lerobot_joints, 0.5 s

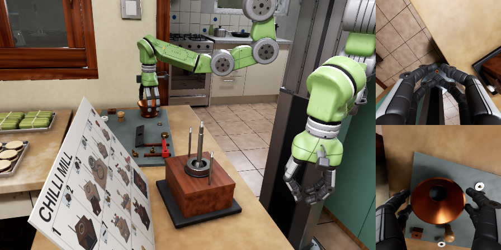R joints 37 -15 73 48 131 134 14, 417 -452 65, 0 0 -100, 18 98 0, 111, tips 19 -64 147, 18 63 146, -18 63 146, -18 -63 147. L joints 20 -26 81 60 115 154 -139, 435 328 117, 0 0 -100, 59 -81 0, 4, tips 18 10 147, 18 -10 147, -18 -10 147, -18 10 147. Torso joints 744. Base. Camera 935 569 490, -53 -74 -42, -82 57 5
{"right_j1.pos": 37.4, "right_j2.pos": -15.2, "right_j3.pos": 72.6, "right_j4.pos": 48.5, "right_j5.pos": 130.6, "right_j6.pos": 134.0, "right_j7.pos": 13.6, "right_grip.pos": 88, "right_thumb_x.pos": 18.8, "right_thumb_y.pos": -63.6, "right_thumb_z.pos": 146.8, "right_index_x.pos": 18.4, "right_index_y.pos": 63.1, "right_index_z.pos": 146.4, "right_middle_x.pos": -18.4, "right_middle_y.pos": 63.4, "right_middle_z.pos": 146.4, "right_ring_x.pos": -18.4, "right_ring_y.pos": -63.2, "right_ring_z.pos": 147.0, "left_j1.pos": 20.3, "left_j2.pos": -25.8, "left_j3.pos": 81.0, "left_j4.pos": 59.7, "left_j5.pos": 115.0, "left_j6.pos": 153.8, "left_j7.pos": -139.2, "left_grip.pos": 3, "left_thumb_x.pos": 18.4, "left_thumb_y.pos": 10.3, "left_thumb_z.pos": 146.9, "left_index_x.pos": 18.4, "left_index_y.pos": -9.8, "left_index_z.pos": 146.6, "left_middle_x.pos": -18.4, "left_middle_y.pos": -9.8, "left_middle_z.pos": 146.6, "left_ring_x.pos": -18.4, "left_ring_y.pos": 10.1, "left_ring_z.pos": 146.8, "t1.pos": 744.4, "forward.pos": 0.0, "left.pos": 0.0, "turn_left.pos": 0.0}

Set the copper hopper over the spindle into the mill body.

{"right_j1.pos": 37.3, "right_j2.pos": -14.3, "right_j3.pos": 72.6, "right_j4.pos": 47.4, "right_j5.pos": 130.0, "right_j6.pos": 134.5, "right_j7.pos": 13.3, "right_grip.pos": 77, "right_thumb_x.pos": 18.8, "right_thumb_y.pos": -57.6, "right_thumb_z.pos": 146.8, "right_index_x.pos": 18.4, "right_index_y.pos": 54.2, "right_index_z.pos": 146.4, "right_middle_x.pos": -18.4, "right_middle_y.pos": 54.0, "right_middle_z.pos": 146.3, "right_ring_x.pos": -18.4, "right_ring_y.pos": -57.3, "right_ring_z.pos": 147.0, "left_j1.pos": 20.3, "left_j2.pos": -25.8, "left_j3.pos": 81.0, "left_j4.pos": 59.7, "left_j5.pos": 115.0, "left_j6.pos": 153.8, "left_j7.pos": -139.2, "left_grip.pos": 3, "left_thumb_x.pos": 18.4, "left_thumb_y.pos": 10.1, "left_thumb_z.pos": 146.4, "left_index_x.pos": 18.4, "left_index_y.pos": -9.6, "left_index_z.pos": 147.0, "left_middle_x.pos": -18.4, "left_middle_y.pos": -9.6, "left_middle_z.pos": 147.0, "left_ring_x.pos": -18.4, "left_ring_y.pos": 10.4, "left_ring_z.pos": 147.0, "t1.pos": 744.4, "forward.pos": 0.1, "left.pos": 0.0, "turn_left.pos": 0.0}
